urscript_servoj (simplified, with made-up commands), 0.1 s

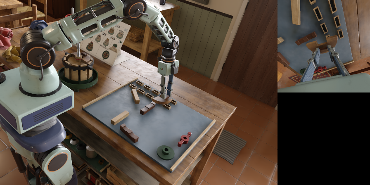R joints 28 58 18 75 -34 51 -76, 602 -231 120, -2 -19 -98, 99 -16 1, 33. Torso joints 458. Base. Camera -375 -702 830, 69 45 -56, 63 -77 15
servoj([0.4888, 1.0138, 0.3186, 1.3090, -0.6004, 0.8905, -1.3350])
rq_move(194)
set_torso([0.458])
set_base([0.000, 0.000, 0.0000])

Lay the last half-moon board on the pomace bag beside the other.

servoj([0.4276, 0.8843, 0.3016, 1.4954, -0.5555, 0.8801, -1.1109])
rq_move(255)
set_base([0.000, 0.000, -0.0002])
